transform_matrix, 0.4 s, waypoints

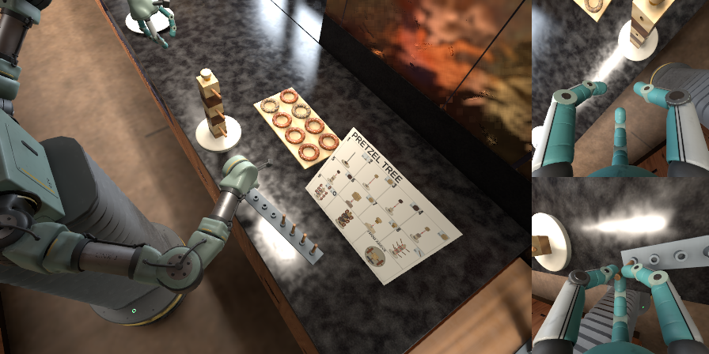R 609 -224 1002, 23 35 -91, -50 -76 -42, 5, tips 0 -12 146, 9 5 146, -8 5 145. L 584 236 1278, 23 -15 -96, -36 -93 6, 45, tips 0 31 147, 26 -15 146, -26 -15 147. Base. Camera 395 -674 1888, 27 41 -87, 84 -54 1
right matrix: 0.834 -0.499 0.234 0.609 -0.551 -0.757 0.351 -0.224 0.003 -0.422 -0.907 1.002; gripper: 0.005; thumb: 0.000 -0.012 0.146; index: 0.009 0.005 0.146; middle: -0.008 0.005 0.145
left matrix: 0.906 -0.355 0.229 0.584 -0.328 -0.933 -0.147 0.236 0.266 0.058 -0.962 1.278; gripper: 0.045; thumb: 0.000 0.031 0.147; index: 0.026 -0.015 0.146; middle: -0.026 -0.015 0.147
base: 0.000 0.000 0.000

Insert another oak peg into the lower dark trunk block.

right matrix: 0.839 -0.488 0.238 0.608 -0.543 -0.763 0.349 -0.221 0.011 -0.423 -0.906 1.034; gripper: 0.000; thumb: 0.000 -0.002 0.141; index: -0.003 -0.001 0.139; middle: 0.004 -0.001 0.138
